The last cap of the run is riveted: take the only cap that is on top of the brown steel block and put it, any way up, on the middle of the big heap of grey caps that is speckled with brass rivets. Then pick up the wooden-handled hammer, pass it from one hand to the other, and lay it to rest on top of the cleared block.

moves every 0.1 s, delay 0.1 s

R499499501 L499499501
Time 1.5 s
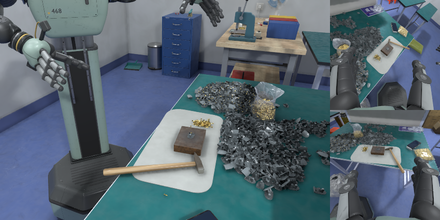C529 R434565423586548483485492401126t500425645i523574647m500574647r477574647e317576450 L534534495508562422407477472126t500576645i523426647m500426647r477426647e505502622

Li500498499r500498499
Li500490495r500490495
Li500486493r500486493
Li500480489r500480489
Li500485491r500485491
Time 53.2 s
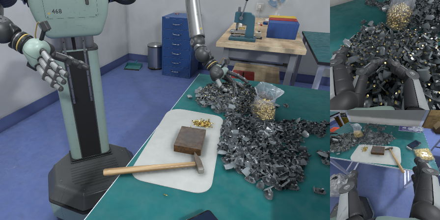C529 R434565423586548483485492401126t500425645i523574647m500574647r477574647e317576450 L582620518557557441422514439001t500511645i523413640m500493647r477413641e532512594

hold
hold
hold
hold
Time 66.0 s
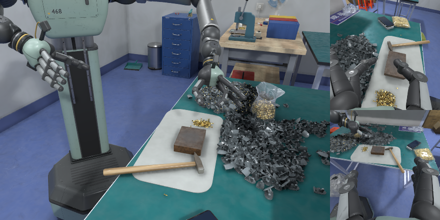C529 R434565423586548483485492401126t500425645i523574647m500574647r477574647e316576450 L540594437490550414401500512040t500530645i523397629m500472647r477398629e543524566

hold
hold
hold
hold
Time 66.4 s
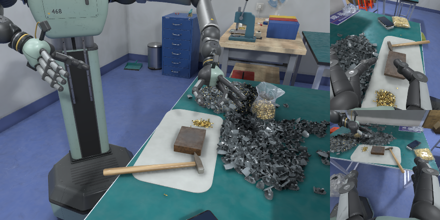C529 R434565423586548483485492401126t500425645i523574647m500574647r477574647e316576450 L540594437490550414401500512040t500530645i523397629m500472647r477398629e543524566

hold
hold
hold
hold
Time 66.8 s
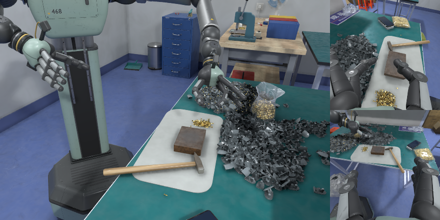C529 R434565423586548483485492401126t500425645i523574647m500574647r477574647e316576450 L540594437490550414401500512040t500530645i523397629m500472647r477398629e543524566

hold
hold
hold
hold
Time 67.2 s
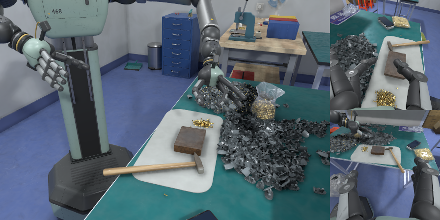C529 R434565423586548483485492401126t500425645i523574647m500574647r477574647e316576450 L540594437490550414401500512040t500530645i523397629m500472647r477398629e543524566

hold
hold
hold
hold
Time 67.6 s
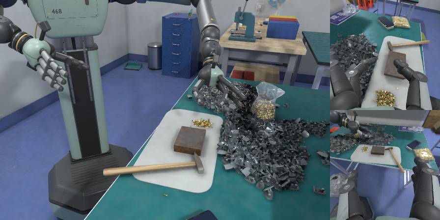C529 R434565423586548483485492401126t500425645i523574647m500574647r477574647e316576450 L540594437490550414401500512040t500530645i523397629m500472647r477398629e543524566

hold
hold
hold
hold
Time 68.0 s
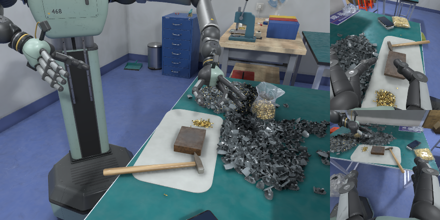C529 R434565423586548483485492401126t500425645i523574647m500574647r477574647e316576450 L540594437490550414401500512040t500530645i523397629m500472647r477398629e543524566

hold
hold
hold
hold
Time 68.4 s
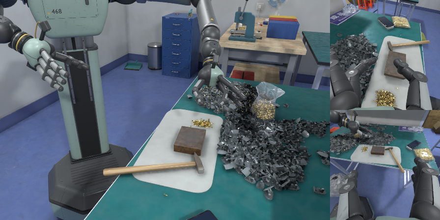C529 R434565423586548483485492401126t500425645i523574647m500574647r477574647e316576450 L540594437490550414401500512040t500530645i523397629m500472647r477398629e543524566

hold
hold
hold
hold
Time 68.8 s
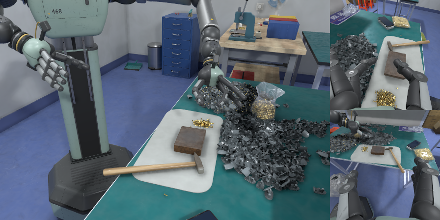C529 R434565423586548483485492401126t500425645i523574647m500574647r477574647e316576450 L540594437490550414401500512040t500530645i523397629m500472647r477398629e543524566

hold
hold
hold
hold
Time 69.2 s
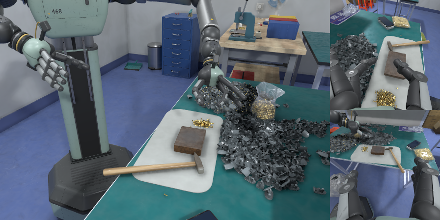C529 R434565423586548483485492401126t500425645i523574647m500574647r477574647e316576450 L540594437490550414401500512040t500530645i523397629m500472647r477398629e543524566

hold
hold
hold
hold
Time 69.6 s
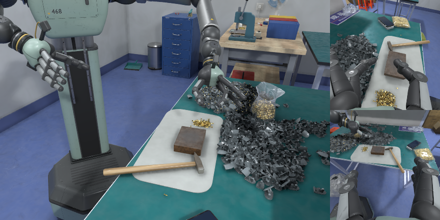C529 R434565423586548483485492401126t500425645i523574647m500574647r477574647e316576450 L540594437490550414401500512040t500530645i523397629m500472647r477398629e543524566

hold
hold
hold
hold
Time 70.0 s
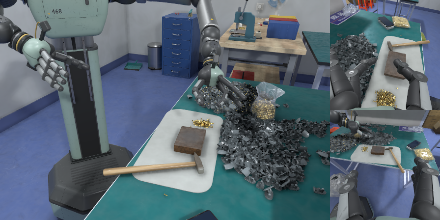C529 R434565423586548483485492401126t500425645i523574647m500574647r477574647e316576450 L540594437490550414401500512040t500530645i523397629m500472647r477398629e543524566

hold
hold
hold
hold
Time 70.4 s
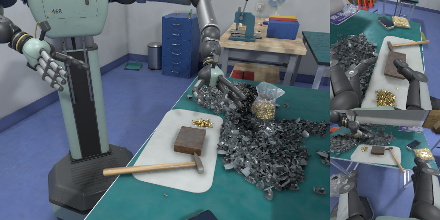C529 R434565423586548483485492401126t500425645i523574647m500574647r477574647e316576450 L540594437490550414401500512040t500530645i523397629m500472647r477398629e543524566

hold
hold
hold
hold
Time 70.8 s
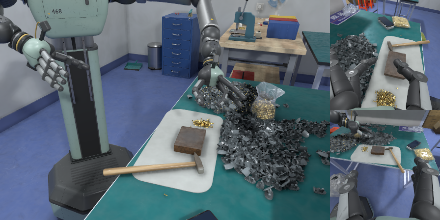C529 R434565423586548483485492401126t500425645i523574647m500574647r477574647e316576450 L540594437490550414401500512040t500530645i523397629m500472647r477398629e543524566

hold
hold
hold
hold
